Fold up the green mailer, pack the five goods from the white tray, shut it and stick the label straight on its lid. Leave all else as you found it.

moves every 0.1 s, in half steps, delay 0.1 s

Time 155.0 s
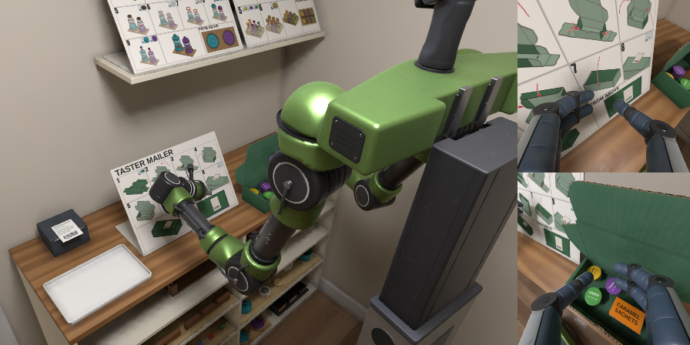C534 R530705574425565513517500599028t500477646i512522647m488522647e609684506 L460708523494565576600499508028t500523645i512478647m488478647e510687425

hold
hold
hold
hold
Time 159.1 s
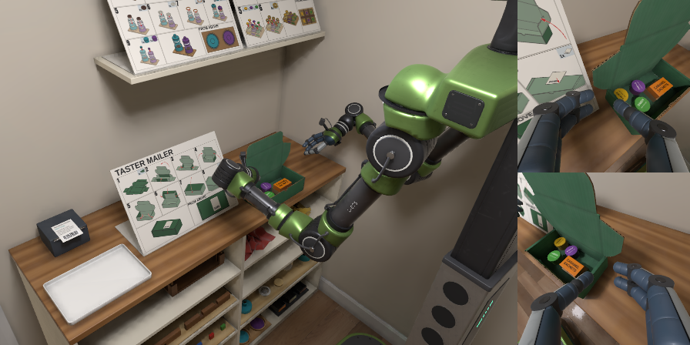C534 R565706609424564507510500600028t500477646i512522647m488522647e649680548 L503707549489565576599500514028t500523645i512478647m488478647e560687455

R436504549 L460500550
R438500537 L462500557
R429500498 L500500570
R422502458502504499500 L538500580
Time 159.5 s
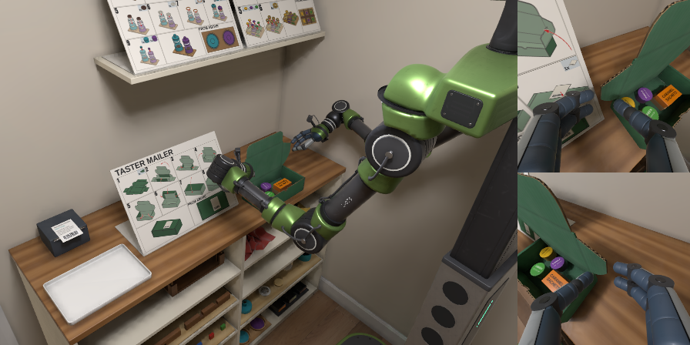C534 R555708616423564507510500600028t500477646i512522647m488522647e644674555 L497708556489565576599500514028t500523645i512478647m488478647e555684460

R439502448502512499500 L550500561500490500500
R468500458500522500500 L538498533501478502500
R493496476500530500500 L523498507501470502500
R502496485498534501500 L515496498503466501500
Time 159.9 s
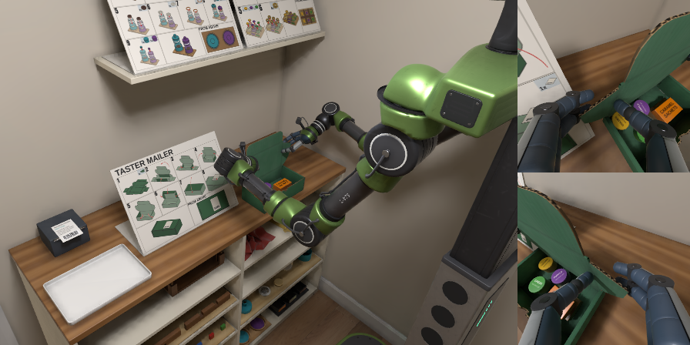C534 R545708611425565512515500599028t500477646i512522647m488522647e640675551 L502708566486565575598500518028t500523645i512478647m488478647e557683464

R505496488499536503500 L511498496502466499500
R504498491501536502500 L510498497502464499500
R505498488500540500500 L511498496500460500500m500502499
R503498486500544500500 L514498496500454500500m500503499
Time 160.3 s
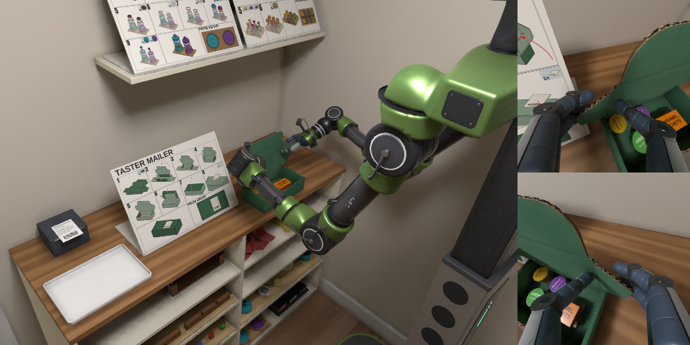C534 R545708609428564526534500594029t500477646i512522647m488524647e644681543 L504708566472564571593500536029t500523645i512478647m488476647e563687460

R505498485500548500500m500497499 L516500495500452500500
R504498484501550502500 L516498495501450502500
R505500481502546503500 L519498496504454502500m500503499
R504500479503544505500 L521500497504458502500m500504499
